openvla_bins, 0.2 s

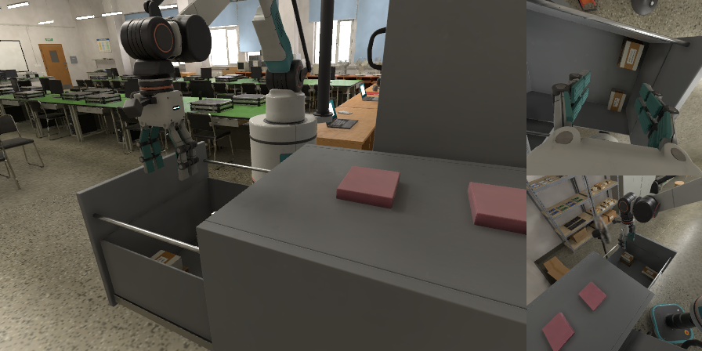R -201 -18 650, 4 92 39, -88 -15 44, 86. Camera 569, -3 -92 -38

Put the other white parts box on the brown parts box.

done
